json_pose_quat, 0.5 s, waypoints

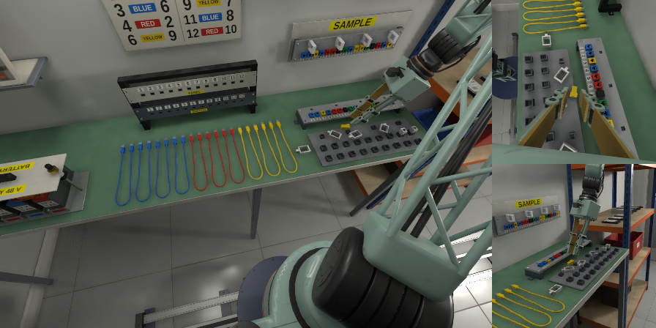R 587 -390 930, 12 41 -90, 96 -29 -1, 31. Base. Camera 49 195 1579, 53 -12 -84, -22 -98 0
{"arm": {"position": [0.587, -0.390, 0.930], "rotation": [0.134, -0.783, -0.581, -0.176], "gripper": 0.031}, "base": [0.000, 0.000, 0.000]}

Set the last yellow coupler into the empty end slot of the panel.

{"arm": {"position": [0.592, -0.376, 0.898], "rotation": [0.131, -0.785, -0.578, -0.179]}}
